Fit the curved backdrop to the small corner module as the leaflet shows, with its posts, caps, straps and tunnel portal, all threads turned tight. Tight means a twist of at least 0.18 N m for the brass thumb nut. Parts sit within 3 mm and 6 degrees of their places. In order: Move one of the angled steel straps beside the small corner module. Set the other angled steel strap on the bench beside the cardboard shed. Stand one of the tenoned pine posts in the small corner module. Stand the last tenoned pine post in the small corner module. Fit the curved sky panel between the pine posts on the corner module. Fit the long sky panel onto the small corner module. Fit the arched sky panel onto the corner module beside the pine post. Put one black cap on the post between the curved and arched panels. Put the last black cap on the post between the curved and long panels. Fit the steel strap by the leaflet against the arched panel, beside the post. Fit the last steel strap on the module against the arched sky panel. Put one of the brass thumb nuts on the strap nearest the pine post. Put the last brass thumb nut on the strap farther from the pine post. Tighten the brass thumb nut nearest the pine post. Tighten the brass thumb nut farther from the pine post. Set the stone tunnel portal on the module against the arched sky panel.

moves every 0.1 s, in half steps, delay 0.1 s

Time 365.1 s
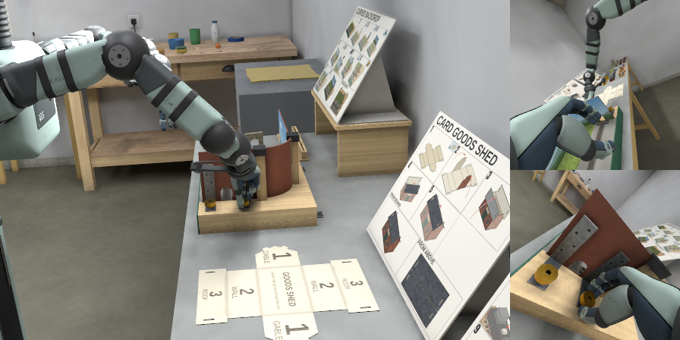C520 R487628551498599511527490596022t513521605i521555605m505555605r492534555e437538516 L439597606496589455442534574039t513487605i520435606m505435606r492466556e376553692

Rt500505499i499498500m500498499
Rt501517495i499492498m500493497r500500498
Rt502524492i499489496m500491495
R497498497500504500500t502522493i499490497r500500497
R497498499500516500500i498489497m500490496
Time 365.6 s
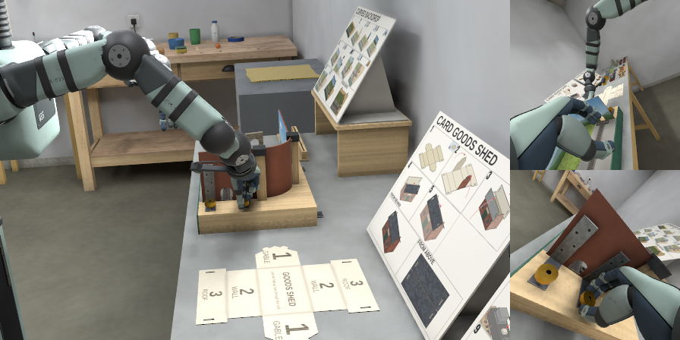C520 R487628551498599511528490595018t513523604i520555605m505553605r492534554e437537516 L439598606495589456442534574039t513487605i520435606m505435606r492466556e376553692

R497498499500530500500i498489497r500500498
R497498499500538500500t502521493m499490496r500500498
R497498497500538500500r500500498
R497498497500538500500t505523492m499488495r500500498
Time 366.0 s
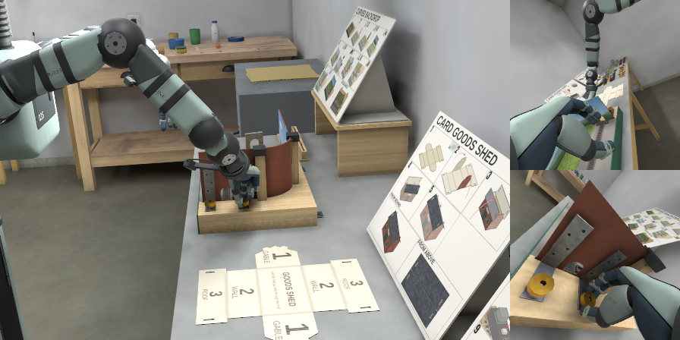C520 R487628551501599511551490585018t509523604i520554605m505554605r492534551e434531519 L439597606496589455442534574039t513487605i520435606m505435606r492466556e376553692

R498498496500536500500t507525491i498488496m499487494r500500498
R498498496500522500500t509528489i498487495m499485493r500501498
Rt509529488i497486495r500501498
Rt510529488r500501498
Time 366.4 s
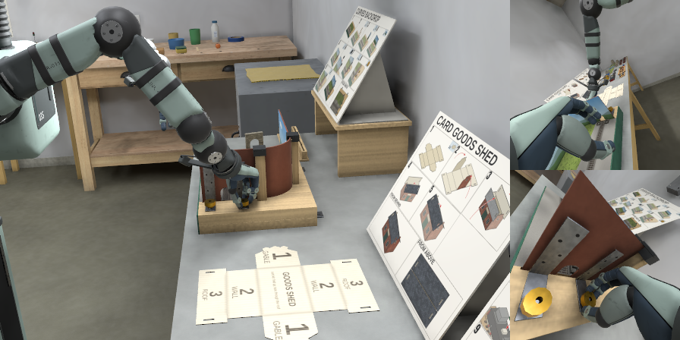C520 R487628551503599511565490575017t509524604i521553605m504554605r492535549e433528521 L439597606496589455442534574039t513487605i520435606m505435606r492466556e376553692

hold
R499498498500502500500
R499498498500516500500
R499498498502532499500
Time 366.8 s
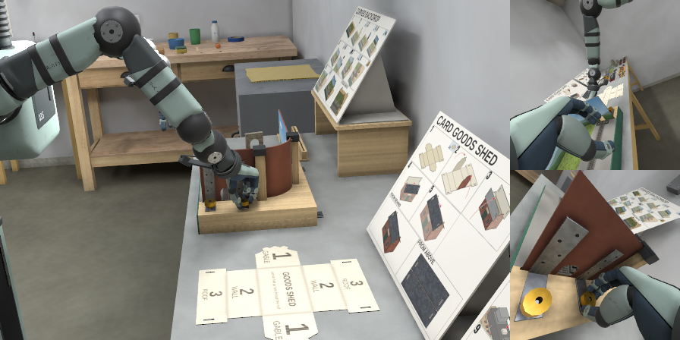C520 R487628551503599510568490572017t510524604i520554605m504553605r492535547e432527522 L439597606495589456442534574039t513487605i520435606m505435606r492466556e376553692

R499498498502538499500
R499496498500540500500
R499498498500540500500
R496498502500534500500t510529487i497483493m501488494r500501499
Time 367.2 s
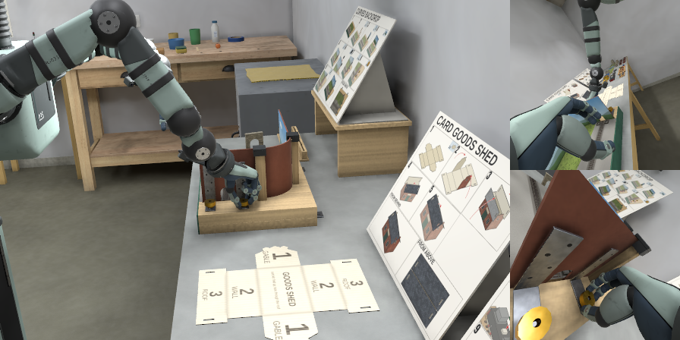C520 R487628551506599509586490549015t510524604i520554605m504549604r492535547e430523526 L439598606495589456442534574039t513487605i520435606m505435606r492466556e376553692

R494496502500520500500m501491496
R494496502500508500500
hold
hold
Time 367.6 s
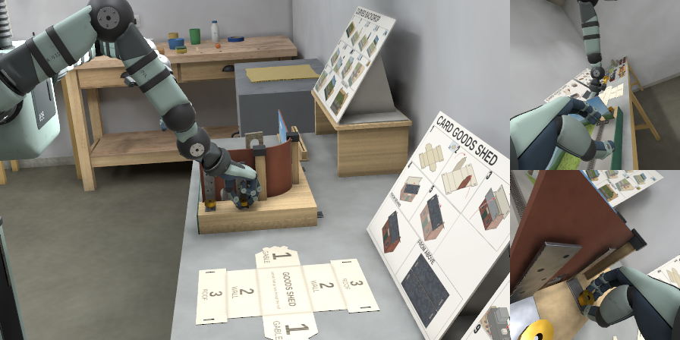C520 R487628550507599508591490541015t510525604i521554605m505550604r492536546e429522529 L439598606495589456442534574039t513487605i520435606m505435606r492466556e376553692

Rt509522492i497487495m500492496
Rt503508498i499495499m500497499
Rt500499500i500501500m499500500
R497498503m500501500
Rt501500500i500501500
Rt501500500i500501500m500501500
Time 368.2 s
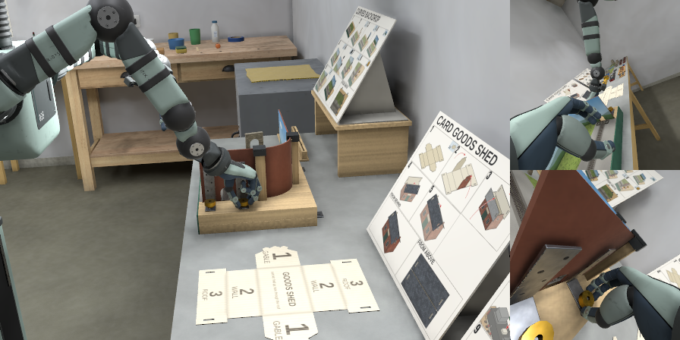C520 R487627551507599508591490541019t508522604i521556606m504552605r492536546e429522529 L439597606496589455442534574039t513487605i520435606m505435606r492466556e376553692

Rt501498500i500503500m500503500
Rt503495500i500506500m500508500r500499503
Rt504493500i500507500m501511500r500498505
Rt504494500i499504500m501508500r500498506
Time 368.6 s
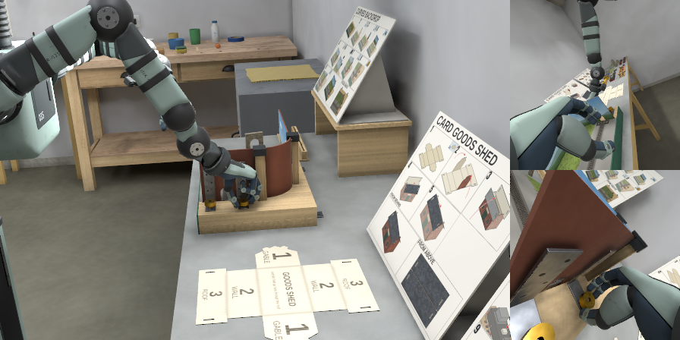C520 R487627551507599509591490541030t511518604i521561606m505559605r492535549e429522529 L439598606496589455442534574039t513487605i520435606m505435606r492466556e376553692

Rt502498500r500498505
Rr500499504
Rr500500503
Rm500499500
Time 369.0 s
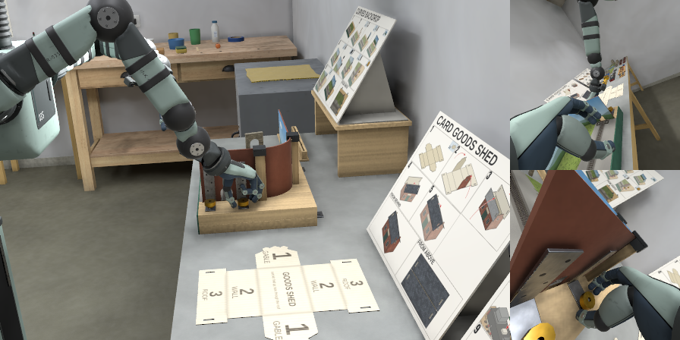C520 R487627551507599509591490541035t513515604i520563606m505563605r492534555e429522529 L439598606495589455442534574039t513487605i520435606m505435606r492466556e376553692

hold
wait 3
R497498499500494500500
R497498499500468500500
R498500496500440500500
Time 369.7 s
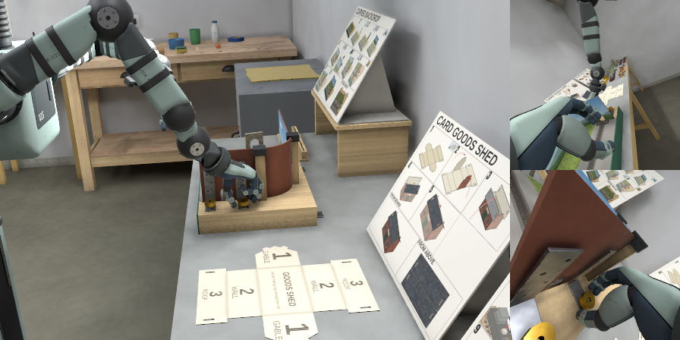C520 R487627552506599509588490546034t513516604i520563606m505562605r492534555e430523527 L439597606496589455442534574039t513487605i520435606m505435606r492466556e376553692

R500500496502426499500
R498498496502424499500
R497498499502424499500m500501500
R496498506500428500500
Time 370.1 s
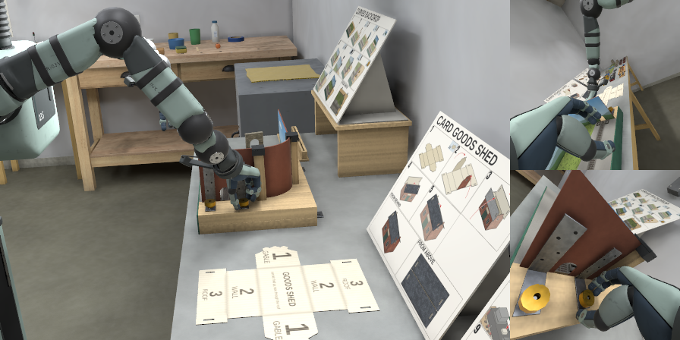C520 R487628550502599511558490581034t513516604i520563606m505561605r492534555e434529519 L439597605495589456442534574039t513487605i520435606m505435606r492466556e376553692

R492498512500454500500
Rm501504501
R496498502500496500500m500501500
hold
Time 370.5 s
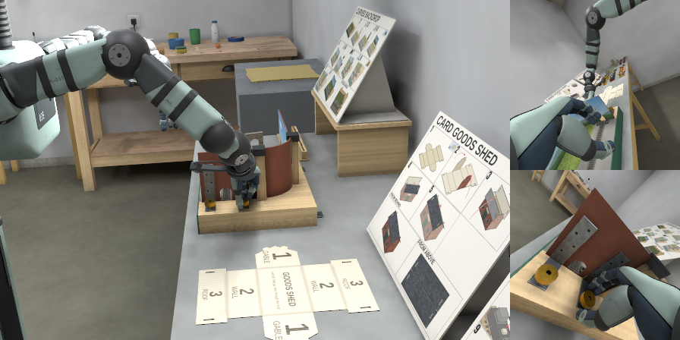C520 R487628551498599511527490596035t513516604i520562606m505563605r492534555e437538516 L439598606496589455442534574039t513487605i520435606m505435606r492466556e376553692

R498498496m500499500
Ri500499500
Rt500503500i500495500m500496500
Rt500504500i500494500m500495500
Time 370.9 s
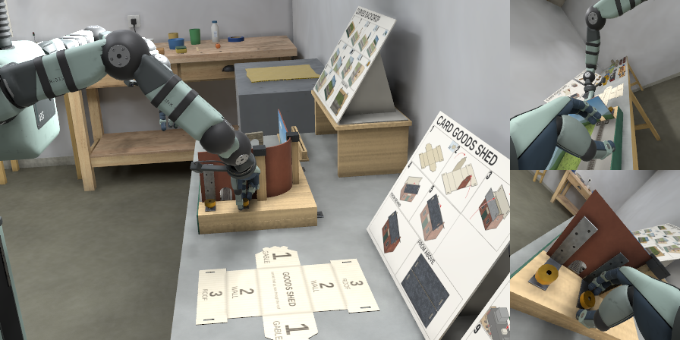C520 R487628551498599511527490596034t513516604i520562606m505563605r492534555e437538516 L439597606495589456442534574039t513487605i520435606m505435606r492466556e376553692

Rt500504500i500494500m500495500
Rt500504500i500494500m500495500
Rt500503500i500494500m500495500
Rt500504500i500499499m500495500
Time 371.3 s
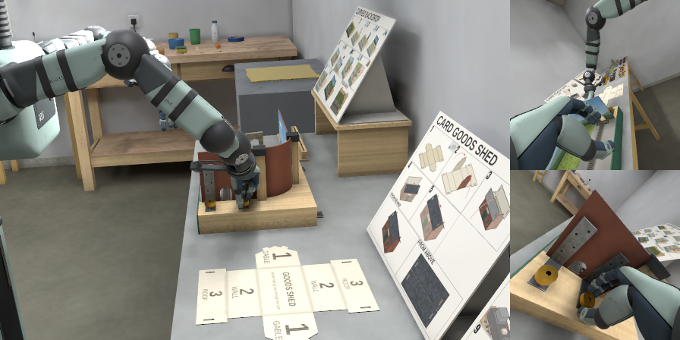C520 R487627551498599511527490596024t513520604i520556606m505557605r492534555e437537516 L439597606496589455442534574039t513487605i520435606m505435606r492466556e376553692

Rt500504500m500495500
Rt500505499i499494498m500497499
Rt501515495i499488497m500493496r500500498
Rt502521493i498485496m500490495
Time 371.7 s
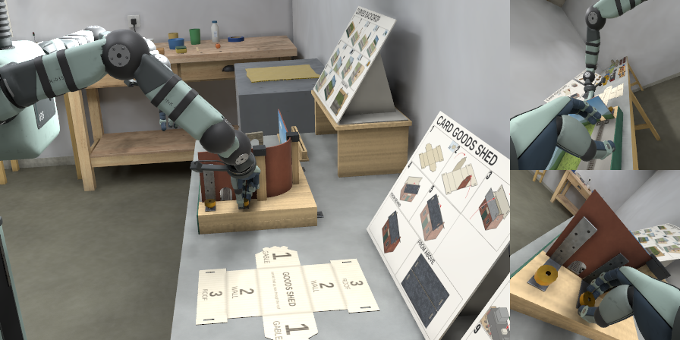C520 R487627551498599511527490596020t513522604i520555605m505554606r492534555e437537516 L439598606496589455442534574039t513487605i520435606m505435606r492466556e376553692

Rt502522493r500500497
Rt502519494
Rm499491496r500500498
Rr500500498
Rr500500498
Rr500500498
Rr500500498
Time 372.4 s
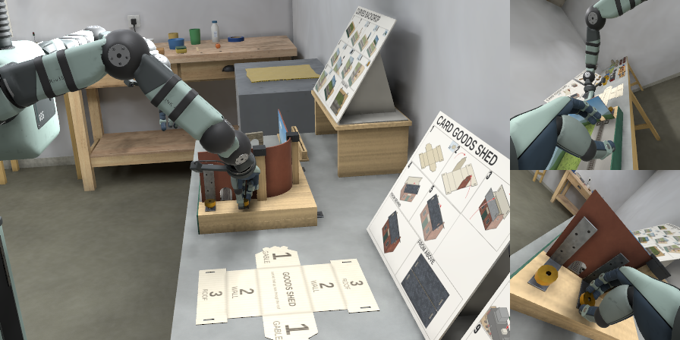C520 R487627551498599511527490596018t513523604i520554606m505553605r492534549e437538516 L439597606496589455442534574039t513487605i520435606m505435606r492466556e376553692

Rr500501498
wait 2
R498500496500512500500r500501499
R497500497500526500500
R497498497500534500500t502521493m500490496r500501499
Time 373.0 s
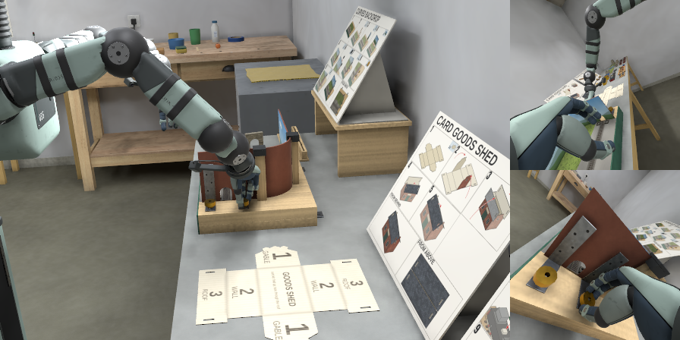C520 R487627551499599511535490593018t512523604i520554606m505553605r492536548e436535517 L439597606496589455442534574039t513487605i520435606m505435606r492466556e376553692

R497498497500538500500t503519494m500491496r500501499
R498500496500538500500
R498500496500538500500
R498498496500528500500
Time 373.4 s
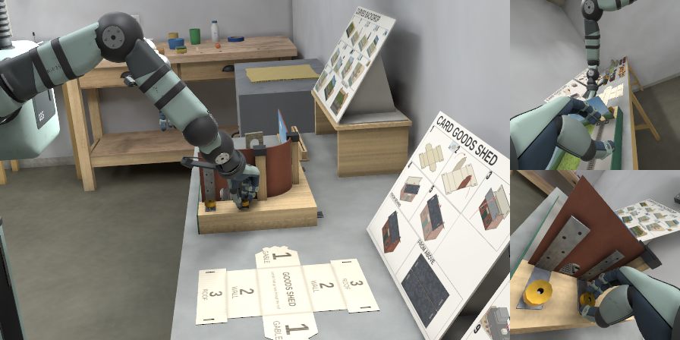C520 R487627551502599511561490579018t512523604i520553606m505554605r492537547e433529520 L439597606496589455442534574039t513487605i520435606m505435606r492466556e376553692

Rt504522492i498486495m500489495
Rt505525490i497484494m500488494
Rt505528489i497483494m499486494
hold
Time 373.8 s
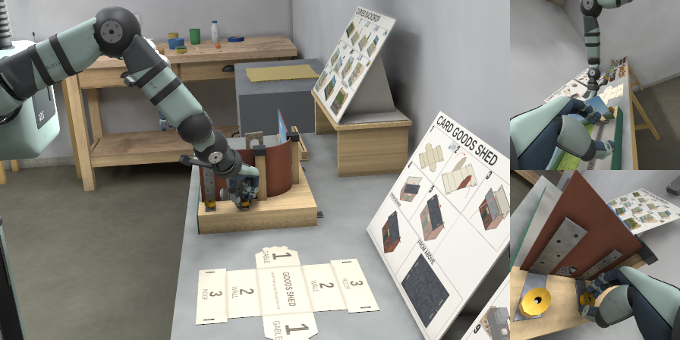C520 R487627551502599511564490576018t512523604i520553606m506554605r492537547e433528521 L439598606495589455442534574039t513487605i520435606m505435606r492466556e376553692

R497498497499512498500
R498500496499528498500t506527488
R499500498500536500500
R498498496500538500500
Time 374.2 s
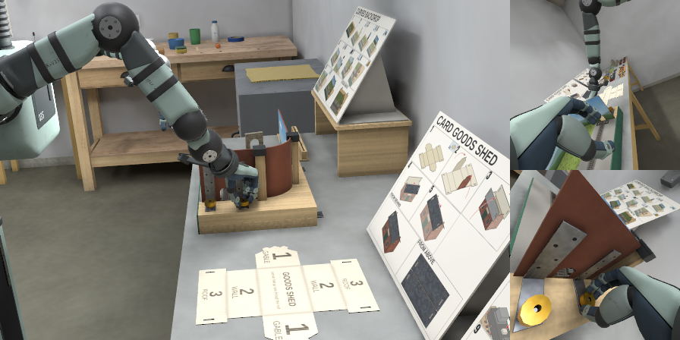C520 R487627551504599510576490564017t512523604i520553606m504553605r492537547e431525523 L439597606496589455442534574039t513487605i520435606m505435606r492466556e376553692

R498500496500538500500
R499500498500538500500
R499498498500528500500
R498498496500512500500
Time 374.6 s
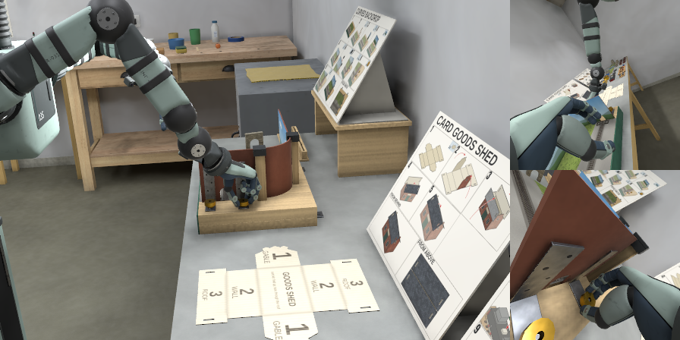C520 R487627551507599509590490543017t510523604i521553606m504553605r492537547e429522528 L439597606496589455442534574039t513487605i520435606m505435606r492466556e376553692

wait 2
Rt508526490m500487494
Rt504513496i498492497m500494497
Rt500499500i499500500m500499500
Ri500501500m500501500
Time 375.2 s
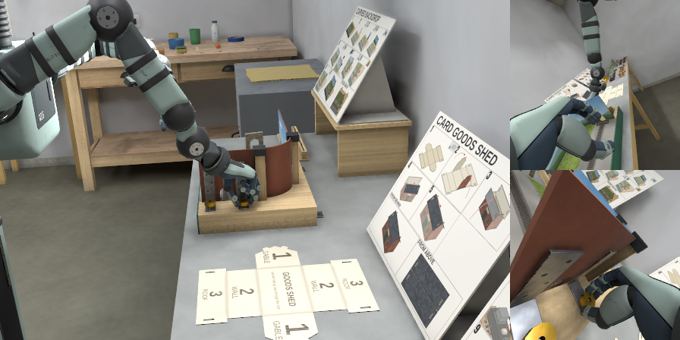C520 R487627551507599509590490542019t510522604i521553606m504554605r492537547e429522529 L439598606495589455442534574039t513487605i520435606m505435606r492466556e376553692

hold
Rt501500500i500500499m500501500
Rt500499500i500501500m500502500
Rt500495500i500505500m500505500r500500501
Rt501493500i499510499m500507500r500499504
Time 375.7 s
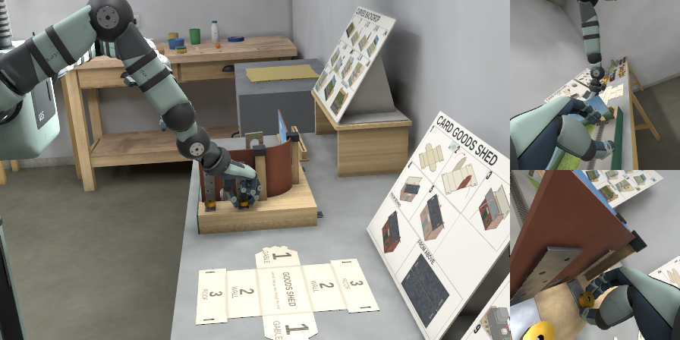C520 R487627551507599509591490541023t510521604i521556606m504556605r492537547e429522529 L439597606495589455442534574039t513487605i520435606m505435606r492466556e376553692

Rt502495500i499508499m501506500r500497505
Rt502498501i499504500r500498506
Rr500499505
hold
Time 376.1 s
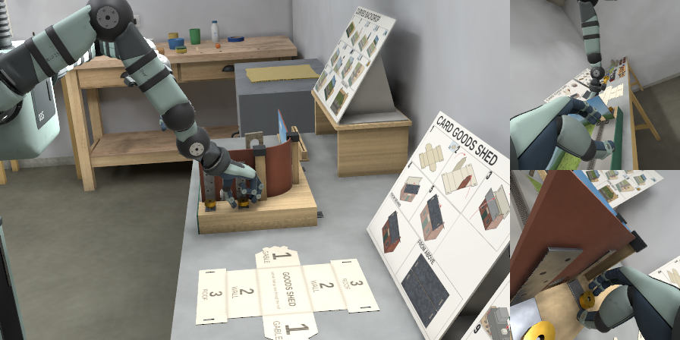C520 R487627551507599509590490541036t512515604i520564605m505562605r492534552e429522529 L439597606496589455442534574039t513487605i520435606m505435606r492466556e376553692

Rt501501500i500499500r500500502
hold
hold
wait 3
R499500498500482500500
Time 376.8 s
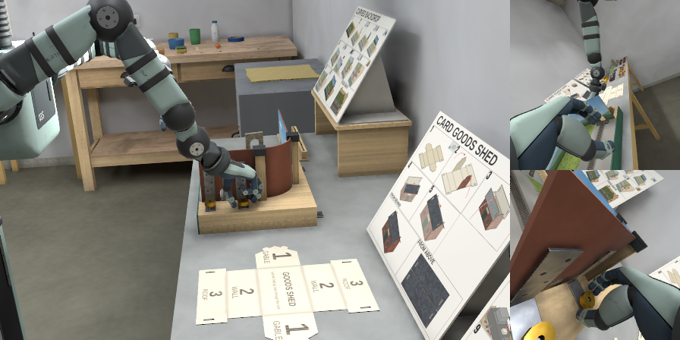C520 R487627551507599509590490541034t513516604i520563606m505562605r492534555e429522529 L439597606496589455442534574039t513487605i520435606m505435606r492466556e376553692

R499500498500450500500
R498500496502430499500
R500498496502424499500
R499498498500422500500
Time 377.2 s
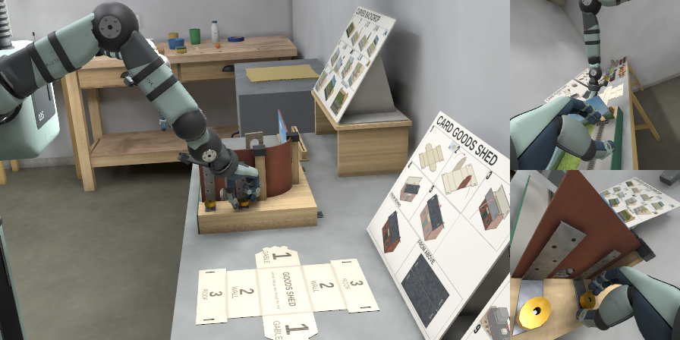C520 R487628551502599511563490577034t513516604i520563606m505562605r492534555e433528520 L439597605495589456442534574039t513487605i520435606m505435606r492466556e376553692

R495498504500422500500
R491498510502442499500
R492498512500472500500m501505500
Rm501502500
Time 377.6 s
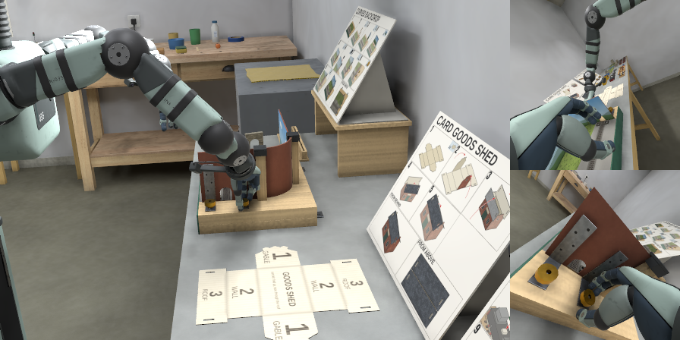C520 R487628551498599511527490596034t513516604i520563606m505562605r492534555e437537516 L439598606495589456442534574039t513487605i520435606m505435606r492466556e376553692

hold
hold
Rt500502500i500497500m500498500
Rt500505500i500494500m500495500
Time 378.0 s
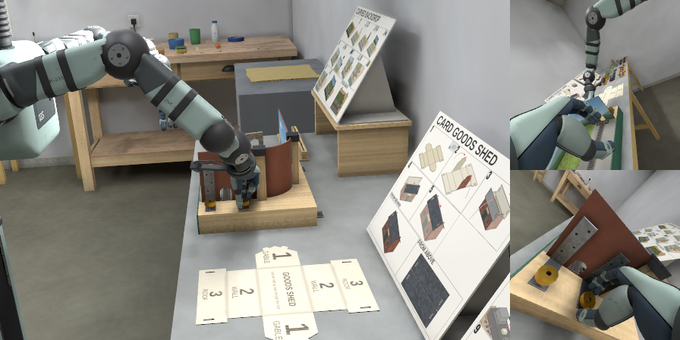C520 R487628551498599510527491596034t513516604i520562606m506563605r492534555e437537516 L439597606496589456442534574039t513487605i520435606m505435606r492466556e376553692

hold
Rt500504500i500494500m500495500
Rt500504500i500494500m500495500
Rt500504500i500494500m500495500
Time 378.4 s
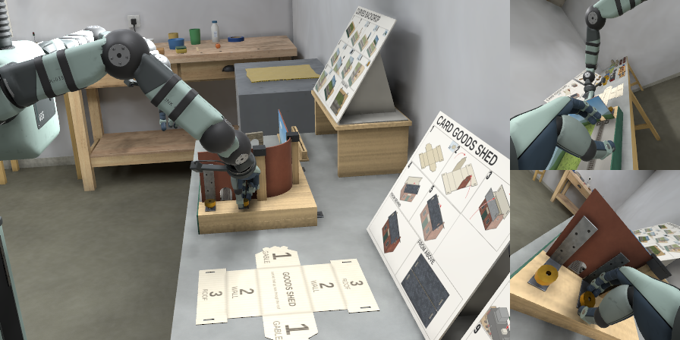C520 R487628551498599510527491596023t513521605i520556606m506557605r492534555e437537516 L439597606496589455442534574039t513487605i520435606m505435606r492466556e376553692

Rt500499500i500499500m500495500
Rt500502499i500496499m499499499
Rt501515496i499491497m499494497r500500499
Rt502524492i498487495m499491495r500500497
hold
Rt502522492i498487495m500491496
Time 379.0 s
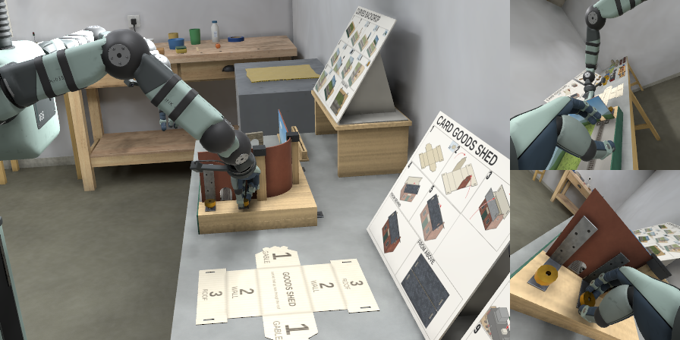C520 R487628551498599510527491596018t513523604i520554606m505554604r492534553e437537516 L439598606495589455442534574039t513487605i520435606m505435606r492466556e376553692

Rt502522492i498486495r500500498
Rr500500498
Rr500500498
Rt502524491i497485495m500489496r500500498
Rt502527489i496483494m500488495r500500498
Rt503529488m499487495r500501498
Rr500501498
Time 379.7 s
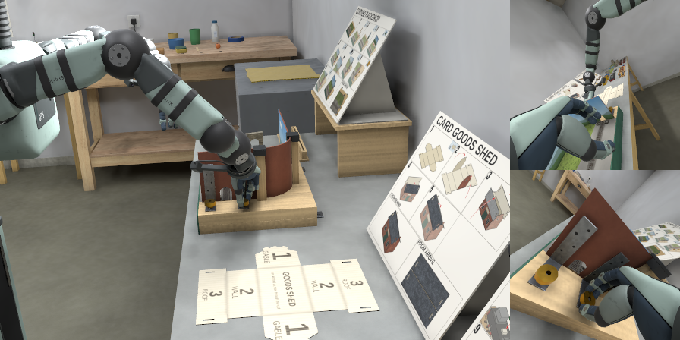C520 R487628551498599510527491596017t513524604i520554606m505553605r492535548e437537516 L439597606496589455442534574039t513487605i520435606m505435606r492466556e376553692

hold
R499498498502504499500
R499498498502518499500i497482493r500501499
R497498499500532500500
R497498499500538500500
